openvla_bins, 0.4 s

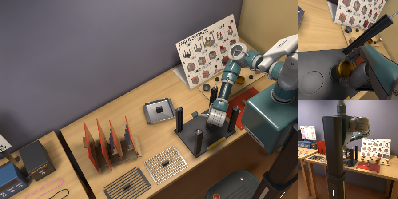R 330 107 1609, 8 57 82, 19 -81 55, 49, tips 15 13 125, 24 77 126, 6 78 126, -10 43 56, -22 42 51. Base. Camera 1477, -9 -58 -81

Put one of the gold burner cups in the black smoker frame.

129 138 142 128 128 128 91 128 128 128 128 128 128 128 128 128 128 128 128 128 128 128 128 128 128
